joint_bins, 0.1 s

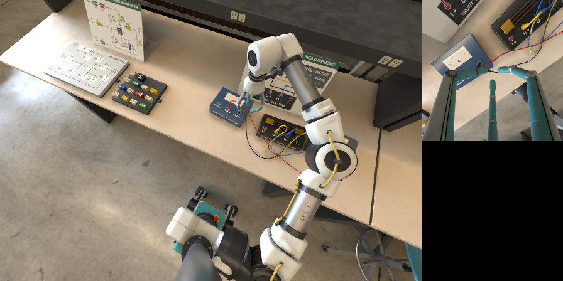R joints 123 5 -93 57 -71 104 29, 605 77 188, 1 -5 -100, -92 -40 1, 28, tips 0 -21 200, 18 10 199, -18 11 200. Torso joints 232. Base. Camera 162 25 848, 31 17 -93, 48 -88 0

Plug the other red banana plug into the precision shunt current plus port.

133 140 121 141 134 127 102 42 128 128 128 128 128 128 128 128 128 129 128 128 128
